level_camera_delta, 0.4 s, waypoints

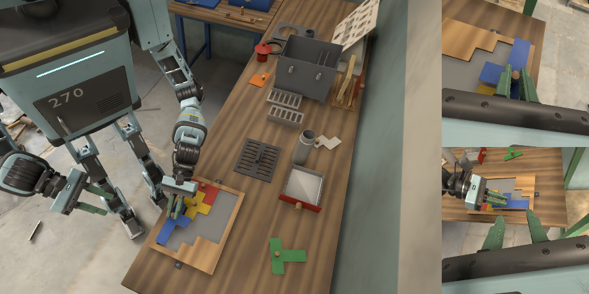R -322 725 336, 80 59 -11, -13 0 -99, 37. L -157 875 369, -24 60 -76, -95 0 30, 14. Base. Camera 940, 0 80 59, 100 0 0

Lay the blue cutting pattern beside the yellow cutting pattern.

R500500500 L500504500500500500486 B500500500
